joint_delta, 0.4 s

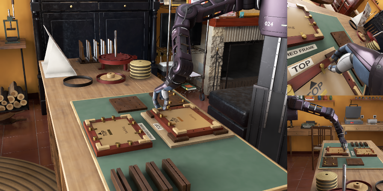R joints 76 32 -121 73 64 -75 148, 516 -268 80, 4 7 -100, -1 -100 -7, 22, tips 13 22 105, 20 56 106, 6 57 106, -8 34 56, -18 33 50. Torso joints 852. Base. Camera 1423 482 568, -68 -64 -35, -69 72 2

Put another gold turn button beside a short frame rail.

R532697430717398525559501t500500500i500500501m500500500r500500500l500500500 B500500500
